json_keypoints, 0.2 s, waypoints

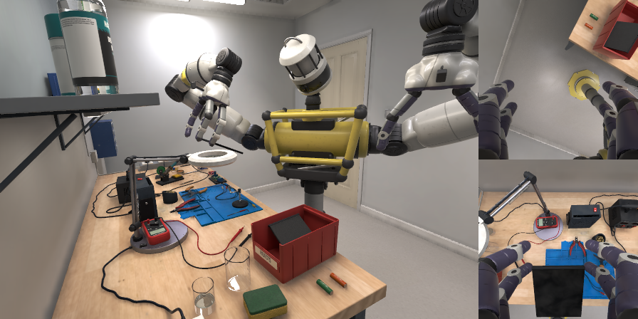R 500 -384 366, 38 -27 -88, -58 -81 0, 127, tips 30 -76 234, 29 76 235, -29 77 234, -29 -77 234. L 480 400 351, 0 0 -100, -17 -99 0, 202, tips 29 117 235, 29 -117 235, -29 -117 235, -29 117 235. Camera 1323 229 498, -86 -45 -23, -45 89 -6
{"right": {"points": [454.7, -351.3, 471.7, 543.0, -324.1, 365.6, 457.5, -443.5, 365.5], "thumb": [29.6, -76.3, 234.2], "index": [29.5, 76.1, 234.6], "middle": [-29.5, 77.0, 234.3], "ring": [-29.5, -77.3, 234.2]}, "left": {"points": [480.1, 399.9, 470.8, 460.8, 290.8, 350.7, 499.0, 509.2, 350.9], "thumb": [29.5, 116.8, 234.6], "index": [29.5, -116.7, 234.6], "middle": [-29.5, -116.7, 234.6], "ring": [-29.5, 116.8, 234.5]}}

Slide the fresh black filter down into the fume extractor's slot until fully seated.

{"right": {"points": [468.3, -378.0, 471.7, 556.6, -350.8, 365.6, 471.0, -470.3, 365.5], "thumb": [29.6, -76.6, 234.2], "index": [29.5, 76.6, 234.6], "middle": [-29.5, 26.0, 227.4], "ring": [-29.5, -26.2, 227.2]}, "left": {"points": [479.6, 400.0, 470.0, 459.4, 290.7, 350.3, 499.5, 508.7, 349.8]}}
